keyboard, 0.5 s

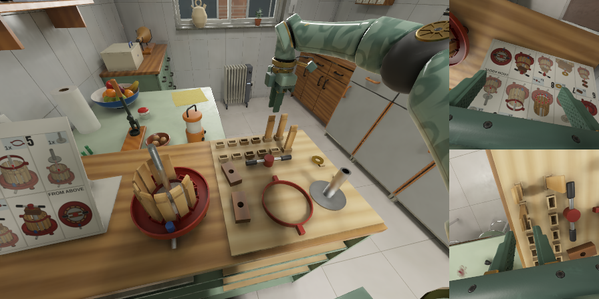R 175 289 530, 0 100 -1, 19 -1 -98, 28. L -421 176 103, -5 99 16, -96 0 -27, 110. Base. Head -16 43. Camera 1318, 0 69 73, 100 0 0

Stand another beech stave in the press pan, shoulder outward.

R> d4 f12 w2
